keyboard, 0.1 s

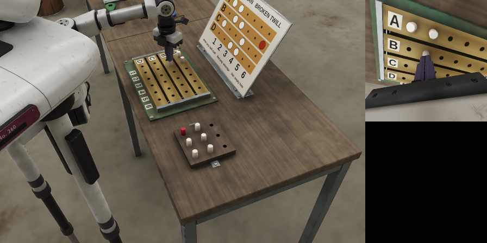R -93 792 1148, 0 100 0, 77 0 -63, 0. Base. Camera 1722, -4 71 70, 100 5 0

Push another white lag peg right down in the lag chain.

> d3 r5 s12 z5
